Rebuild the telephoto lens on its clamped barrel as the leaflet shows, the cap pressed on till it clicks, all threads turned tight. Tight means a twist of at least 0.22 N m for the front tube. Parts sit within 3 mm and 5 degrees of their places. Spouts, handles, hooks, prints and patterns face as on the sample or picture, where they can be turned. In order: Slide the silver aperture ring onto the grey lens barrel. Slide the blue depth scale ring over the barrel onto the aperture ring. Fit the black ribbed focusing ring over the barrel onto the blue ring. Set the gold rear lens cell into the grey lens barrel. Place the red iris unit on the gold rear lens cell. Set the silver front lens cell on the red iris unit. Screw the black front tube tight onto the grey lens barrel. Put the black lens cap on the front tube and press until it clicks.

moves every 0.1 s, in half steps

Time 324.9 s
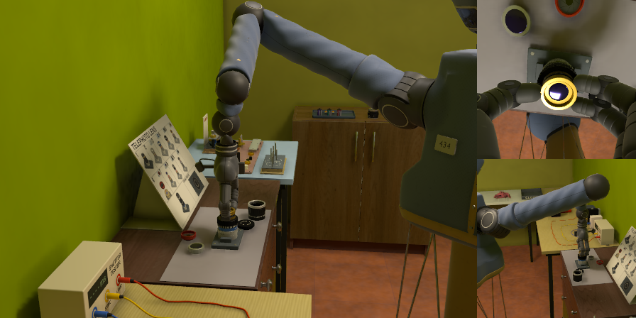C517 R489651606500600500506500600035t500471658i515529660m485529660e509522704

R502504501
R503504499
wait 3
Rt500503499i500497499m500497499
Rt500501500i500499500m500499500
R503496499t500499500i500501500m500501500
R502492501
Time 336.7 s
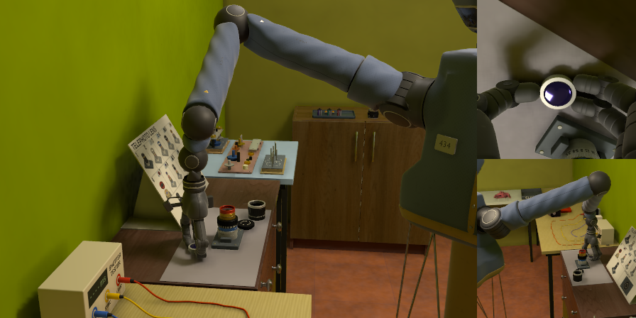C517 R468670590500600499470500596037t500470658i515529660m485529660e496524677

R504472502i500497499m500497499
R510450507i500496499m500496499
R520430514t500504499
R532414525e530476552
R545406535e536478564
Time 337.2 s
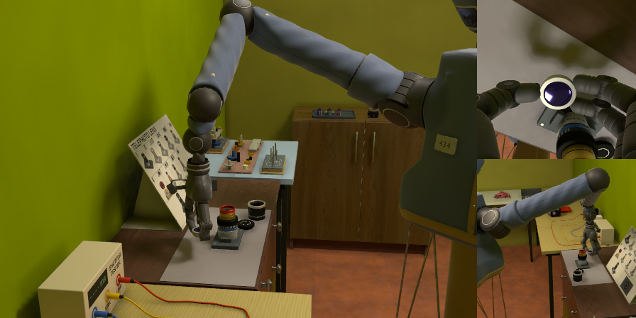C517 R471657593499600499470501596035t500470658i515528660m485528659e502518685

R555410542e539480570
R560420547e540486568
R560448547e533502565
R556476545e523514553
R542498532e511518537
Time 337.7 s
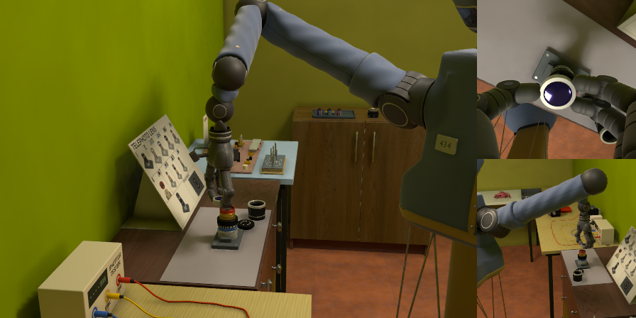C517 R486641604499600498470501595035t500470658i515528660m485528659e512516703

R527508518
R512508508
R505504503
hold
hold
